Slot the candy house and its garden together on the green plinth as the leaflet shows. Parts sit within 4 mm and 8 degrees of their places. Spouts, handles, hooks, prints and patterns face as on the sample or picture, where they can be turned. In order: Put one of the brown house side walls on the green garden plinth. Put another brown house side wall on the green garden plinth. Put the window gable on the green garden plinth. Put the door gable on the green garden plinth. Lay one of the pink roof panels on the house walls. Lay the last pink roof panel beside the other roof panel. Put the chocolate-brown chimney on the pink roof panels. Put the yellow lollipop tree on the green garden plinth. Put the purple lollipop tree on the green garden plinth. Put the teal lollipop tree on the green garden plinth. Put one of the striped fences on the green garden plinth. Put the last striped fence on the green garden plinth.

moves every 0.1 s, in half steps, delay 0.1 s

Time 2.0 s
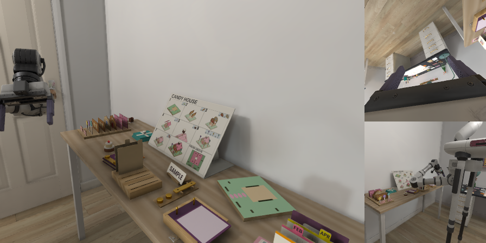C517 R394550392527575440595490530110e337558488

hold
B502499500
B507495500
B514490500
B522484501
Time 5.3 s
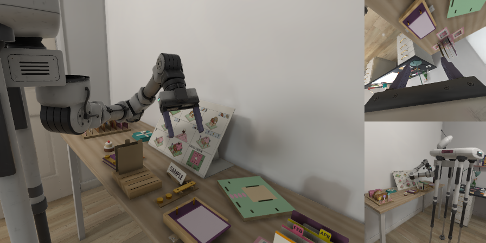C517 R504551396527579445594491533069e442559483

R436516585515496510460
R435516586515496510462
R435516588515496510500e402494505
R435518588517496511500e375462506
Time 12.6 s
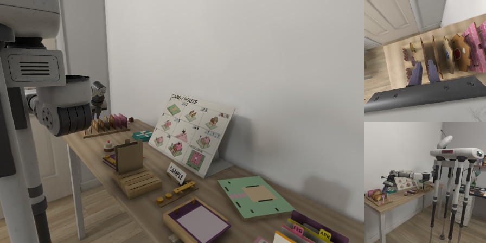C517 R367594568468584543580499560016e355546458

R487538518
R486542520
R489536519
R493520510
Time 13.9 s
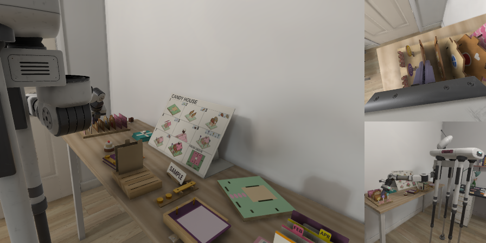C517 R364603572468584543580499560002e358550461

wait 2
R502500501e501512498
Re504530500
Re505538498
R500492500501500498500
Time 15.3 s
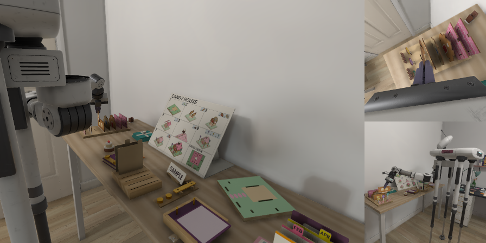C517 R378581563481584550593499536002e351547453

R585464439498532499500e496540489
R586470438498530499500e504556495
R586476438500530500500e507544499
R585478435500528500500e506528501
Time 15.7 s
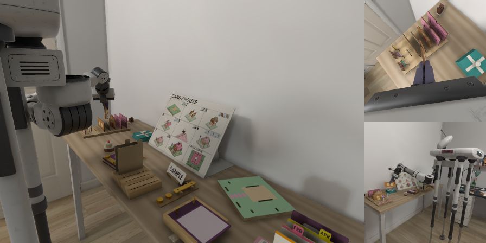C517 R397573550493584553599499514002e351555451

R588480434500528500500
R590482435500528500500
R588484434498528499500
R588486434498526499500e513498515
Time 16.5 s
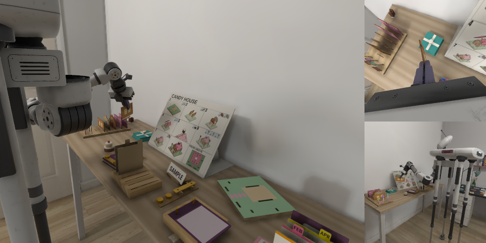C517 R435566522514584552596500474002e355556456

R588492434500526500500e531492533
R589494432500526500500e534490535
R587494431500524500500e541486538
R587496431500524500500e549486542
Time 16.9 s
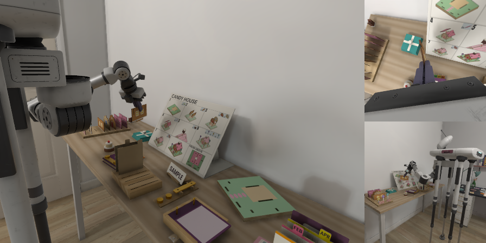C517 R454564508523584548590500456002e362553464

R588498434500524500500e552488543
R588498434498524499500e559488544
R587500431498524499500
R587500431500522500500
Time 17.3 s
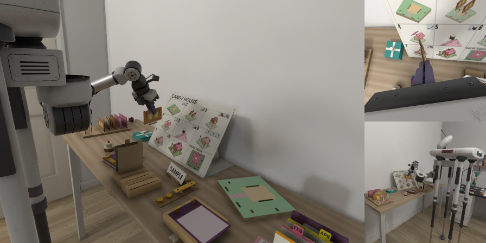C517 R474564493531585543581500441002e375550474

R587500431500522500500
R587502431500524500500e584490539
R586504433500524500500
R586506433498522499500
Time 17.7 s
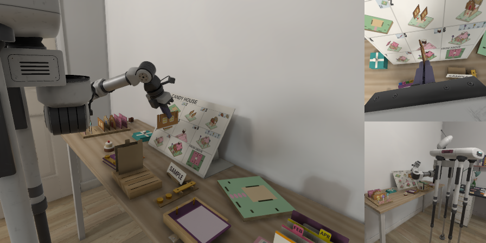C517 R493564479538585537569501428002e393546482

R587506431498520499500
R585506430501522498500
R584506432501522498500e596494514
R584508432500520500500
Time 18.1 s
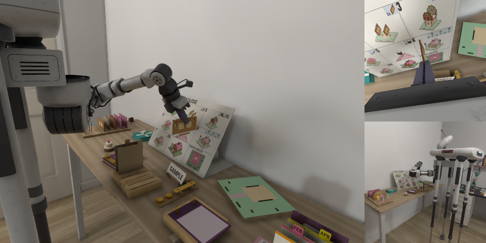C517 R512566464544585531557501418002e413543487

R587510431500520500500
R585512430500520500500
R583514431498520499500e596500491
R584516432499518497500e594504486
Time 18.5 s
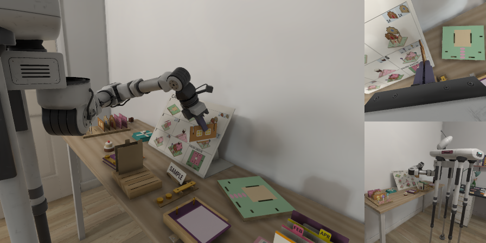C517 R530568450547585524544501410002e435541486

R584518432501518498500e592502480
R584520432500518500500e590502475
R584522434500518500500e590504471
R582526433500516500500e584510465
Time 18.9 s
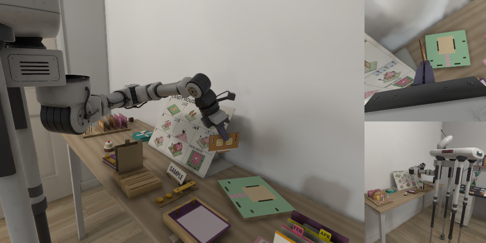C517 R549572435550585517532501405002e455542481

R581530435501512498500
R580534437
R577540438498502499500
R573548442
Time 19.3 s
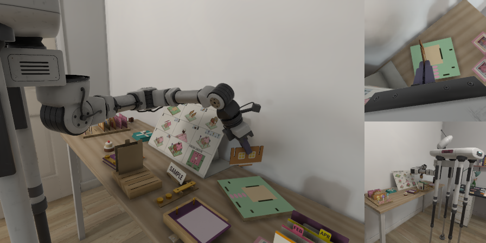C517 R567579421551585514525501403002e473543471

R565556449e563530448
R554562458
R536564471
R520558486
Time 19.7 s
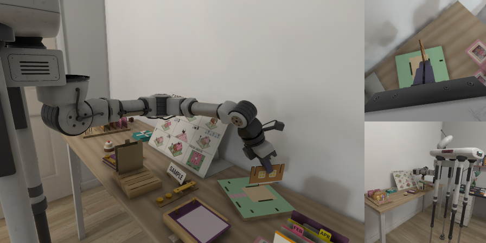C517 R580591411551585513524500403002e484549462

R509544495
R501530498
R499514502
R499506502
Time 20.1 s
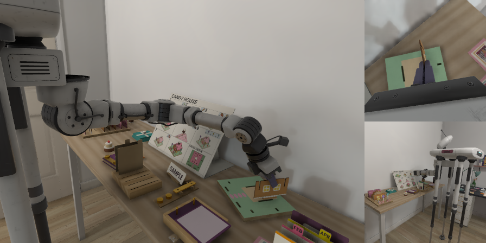C517 R582599410552585513524500403002e484552461

hold
R500502500
hold
hold
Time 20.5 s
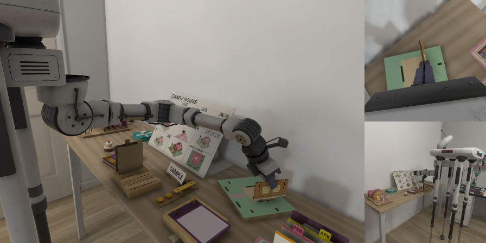C517 R582600410552585513525500403002e484553461

R494508504502500501500
R490516506
R493516505503500499500
R499512502
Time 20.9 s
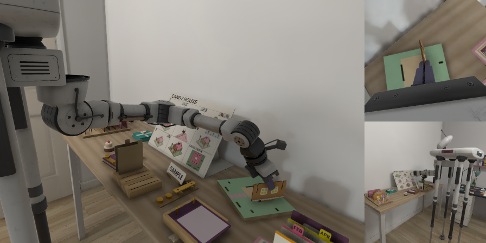C517 R581602411552584514524501403002e483553462

R499514502
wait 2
R499508502
R499504502
R500502504501500503500
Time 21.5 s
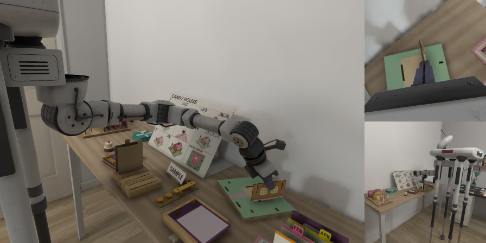C517 R581602411552584514524501403002e483553462

hold
R500502504
hold
R499506502
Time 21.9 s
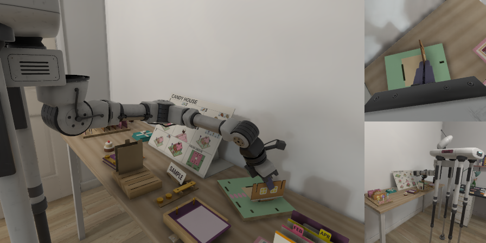C517 R581602411552584515524502403002e483553462

R501512498
hold
hold
hold
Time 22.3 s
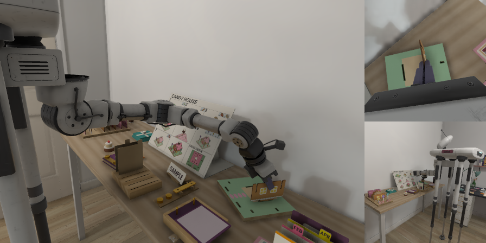C517 R581602411552584515525502403002e483553462

R501508498
R499504497
R500502496e501506498
R501502494
R501502494
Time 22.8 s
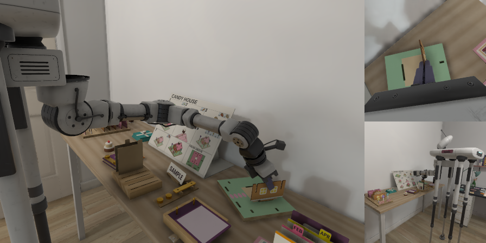C517 R581602411552584515525502403002e484554461

R502504492
R502508496
R501512498
R500512500
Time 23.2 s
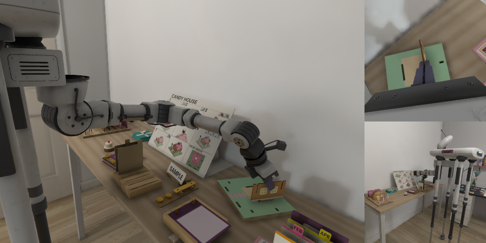C517 R581602411552584516525503403002e484554461

hold
hold
R498508499
R498502499496498503500
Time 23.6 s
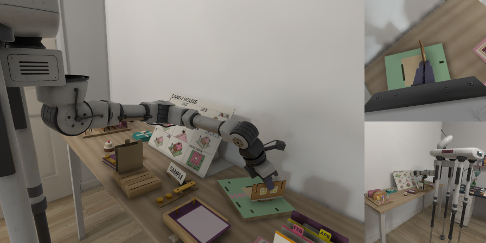C517 R580602411552584515524502403002e483554462

R497502501
R498502504
R497502505
hold
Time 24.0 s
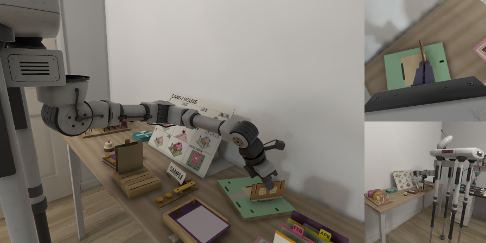C517 R580602411551585514525501403002e483554462

R500504500
R501508498
R502508496
hold
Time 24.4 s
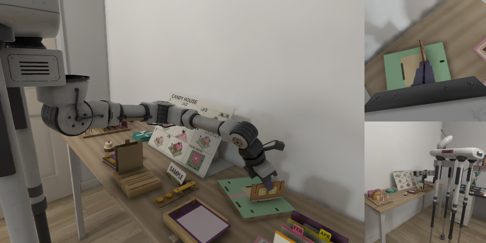C517 R580603411551585514525501403002e483554462

hold
R503510499
R503516499
R503518499
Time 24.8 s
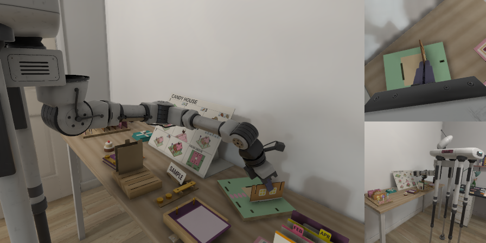C517 R580604411551585515525502403002e483554462

R503516499
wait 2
R503520499
R503524499
R503526499502500501500
hold
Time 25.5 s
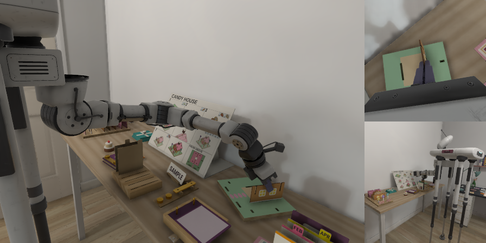C517 R580604411551585515525502403002e483554461

hold
hold
R503530499
R503534499
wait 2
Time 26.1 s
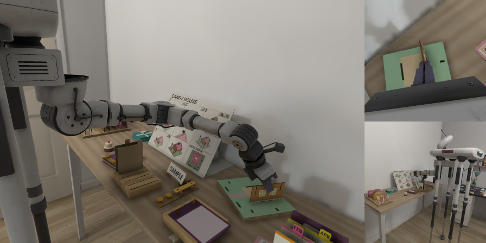C517 R580604411552584516525502403002e483555461

R503538499
R503540499
hold
hold
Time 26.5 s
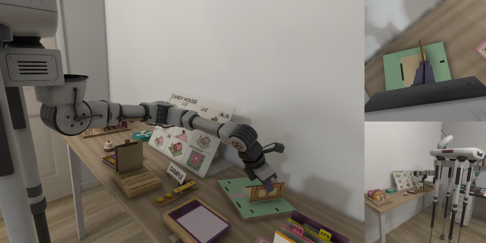C517 R580604411553584516525502403002e483555461

R501542498498500504500
R501544498499500502500
hold
hold
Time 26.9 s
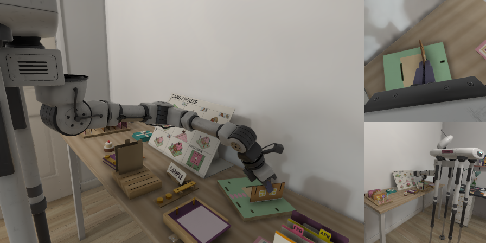C517 R580605411554583516525503403002e483555462

hold
R501522498497500505515
R501508498e501504498
R501504498e501504498
Re501504498
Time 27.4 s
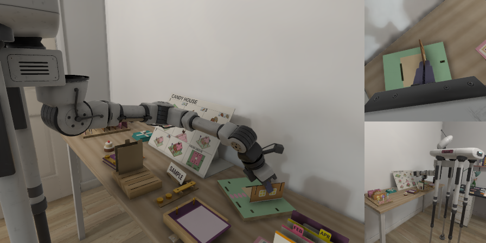C517 R580605411553583516525503403002e483555462

hold
hold
hold
hold
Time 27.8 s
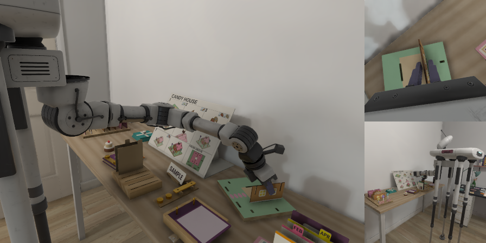C517 R580605411552584515525502403017e483556461

hold
Re502486501
Re506462501
Re505446503
R498500499500502500500e507442499
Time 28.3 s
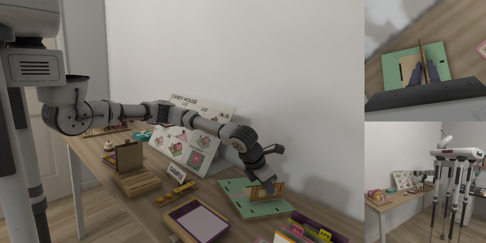C517 R580605411552584515525502403017e484549462

Re508440497
R498490499
R495464497e497452501
R481444506e486452511
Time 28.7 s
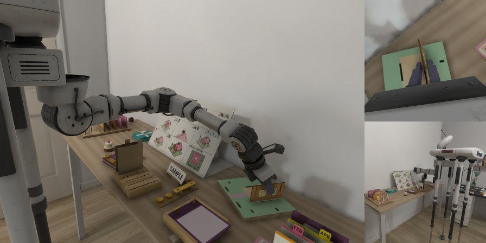C517 R580603411552584515525502403017e484538462

R462436524
R445444544
R430460557
R422474564500498500500
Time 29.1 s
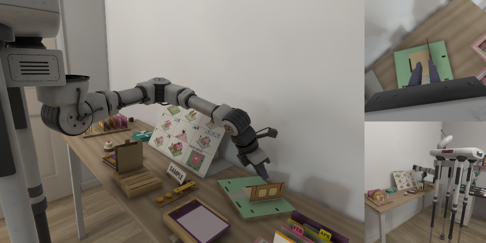C517 R571591417552584515525502403017e473529470

R420482568502496501500
R419486570502492501500
R418488571502486501500e406488541
R416490572503482499500e408492533
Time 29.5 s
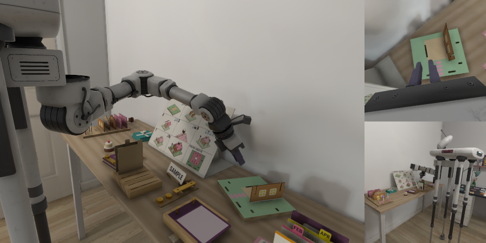C517 R553587431551584518529503404017e453525480

R417492573503480499500e406492528
R418494571503480499500
R418496571502480501500
R416496572502480501500
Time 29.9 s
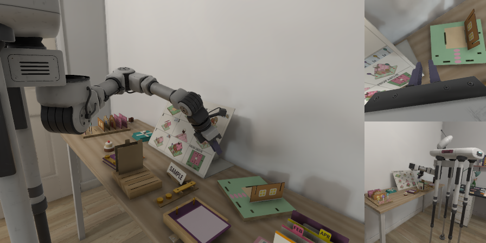C517 R534585446549583527542504410017e432523485

R416496572503478499500
R416498572503478499500
R418500571503478499500e402498492
R418498571503478499500e402500486
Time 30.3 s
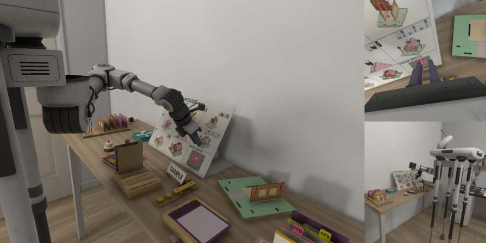C517 R516584462544582535556505418017e410521484

R416498572503476499500e401500480
R416500572503476499500e401500474
R416502572503476499500e409502469
R416502572504476500500e413500464
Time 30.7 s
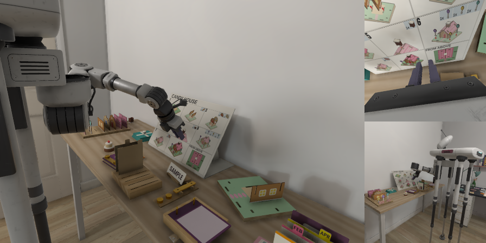C517 R497584477539581544570506429017e388522479

R416502572504476500500e419500460
R416502572503476499500e421502457
R416502572503474499500e425504457
R414502571503474499500
